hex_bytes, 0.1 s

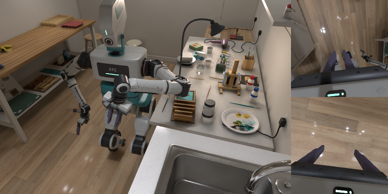R -593 1307 1305, -33 94 9, 27 0 96, 128. L -182 722 756, -28 96 11, -88 -30 38, 29. Base. Camera 1651, -1 60 80, 100 2 0

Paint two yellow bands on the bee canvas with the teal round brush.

8008008008008008000006D97D77C87617F1719C97800800800
